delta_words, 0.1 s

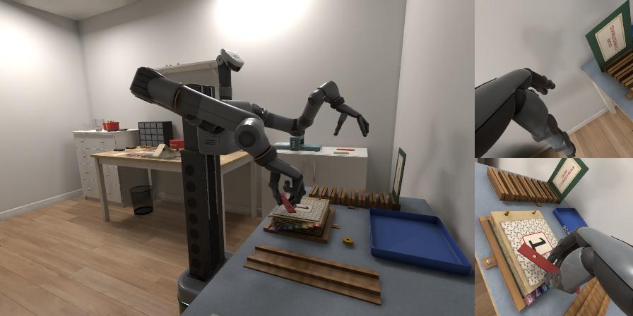R 130 256 663, -1 100 1, 100 1 9, 15, tips 17 31 123, 25 63 124, 6 63 125, -14 42 56. L 503 115 1097, 0 100 0, -89 0 46, 96, tips 17 13 122, 29 -106 123, 6 -107 125, -18 -107 121. Base. Camera 348, -1 19 98, 100 3 0

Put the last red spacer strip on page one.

R right 27 away 39 ccw 10 close 15t501511497i499494498m500494498r500500500 L right 0 B500500500
